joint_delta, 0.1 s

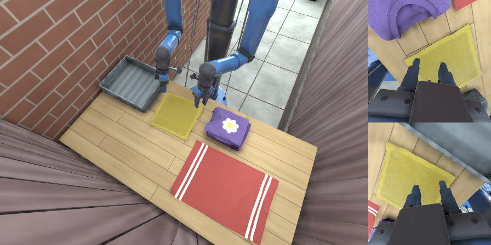R joints -21 -9 123 -6 -103 68, 395 -117 146, 22 -2 -98, -73 -66 -15, 40. L joints -20 -10 125 -5 -104 74, 387 127 148, 21 2 -98, 81 -56 16, 40. Torso joints 766. Base. Camera 846 314 977, -35 -23 -91, -50 87 -3

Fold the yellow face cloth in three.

R505486500511499576500 L485488496506501601500 B500500500
